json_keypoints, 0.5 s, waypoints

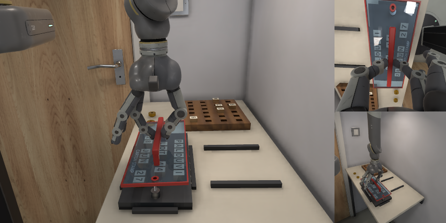R 402 -59 102, 0 0 -100, -98 20 0, 7, tips 0 -16 175, 30 95 176, 0 14 178, -30 95 176. Camera 347 -590 354, 13 92 -36, 99 -16 -4
{"arm": {"points": [401.7, -58.7, 221.6, 415.2, -61.4, 101.7, 388.5, -55.9, 101.6], "thumb": [0.0, -16.1, 175.2], "index": [30.3, 94.9, 176.3], "middle": [0.0, 14.5, 177.9], "ring": [-30.3, 95.3, 175.9]}}

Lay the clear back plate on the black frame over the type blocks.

{"arm": {"points": [400.5, -59.4, 216.9, 410.2, -61.3, 96.9, 390.6, -57.4, 97.0], "thumb": [0.0, 4.6, 165.2], "middle": [0.0, -19.1, 159.5]}}
